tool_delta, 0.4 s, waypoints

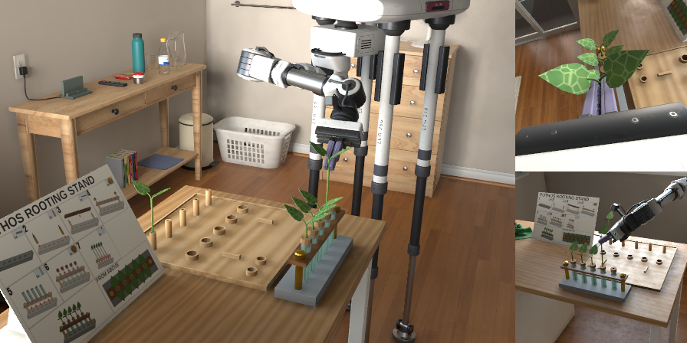R 185 509 1411, -30 62 -72, -92 1 39, 3. Base. Camera 775, 1 35 94, 100 -2 0

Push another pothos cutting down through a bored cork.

R455500536500500500497 B500500500
